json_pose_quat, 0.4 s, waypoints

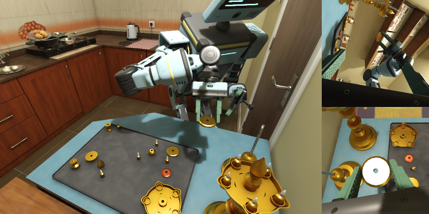R 515 -330 236, 56 -30 -77, -47 -88 0, 53. L 348 -37 121, 54 -82 21, 2 26 96, 110. Base. Camera 858 -633 578, -77 31 -56, 38 93 -1
{"right": {"position": [0.515, -0.330, 0.236], "rotation": [0.083, 0.912, -0.229, 0.329], "gripper": 0.053}, "left": {"position": [0.348, -0.037, 0.121], "rotation": [0.761, 0.586, 0.227, 0.162], "gripper": 0.110}, "base": [0.000, 0.000, 0.000]}

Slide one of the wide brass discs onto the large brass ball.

{"right": {"position": [0.609, -0.223, 0.281], "rotation": [0.014, 0.939, -0.053, 0.339], "gripper": 0.043}, "left": {"position": [0.348, -0.037, 0.122]}}
